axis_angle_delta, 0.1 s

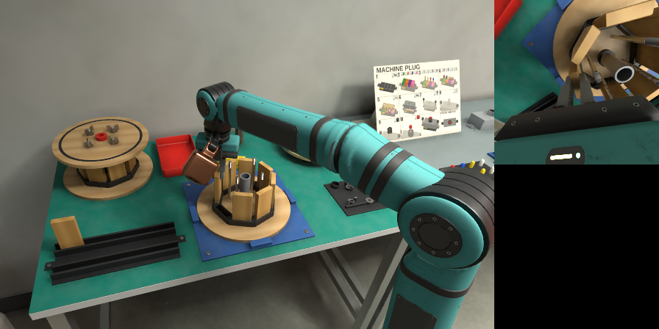R 672 49 124, 0 0 -100, -68 -73 0, 13. Camera 38 474 728, 61 -51 -60, -61 -79 5

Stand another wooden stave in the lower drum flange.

position: 0.0 0.0 -0.7; rotation: 0.28 -0.95 0.13 0.1; gripper: 0.0
